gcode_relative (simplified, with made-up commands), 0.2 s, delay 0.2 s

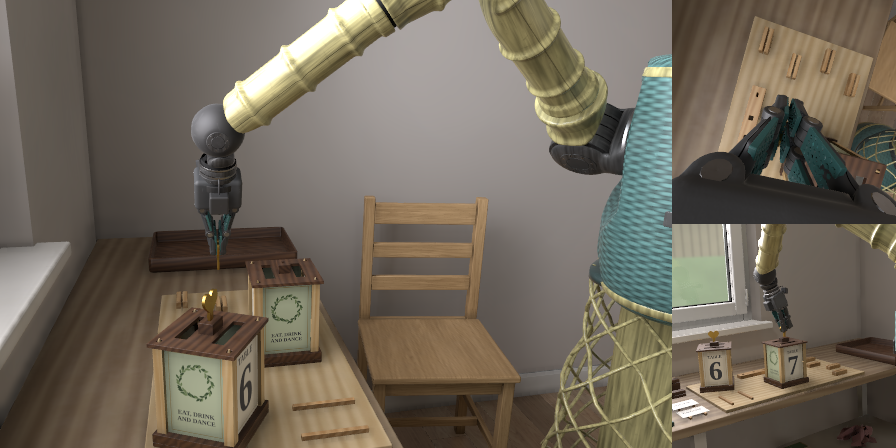R 697 -666 956, -20 -31 -93, -83 56 -1, 3. Base. Camera 1324 176 1275, -73 -63 -26, -66 75 3

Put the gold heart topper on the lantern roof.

G91 G1 X-13.4 Y35.7 Z20.7 A0.0 B0.0 C0.0 S0.0
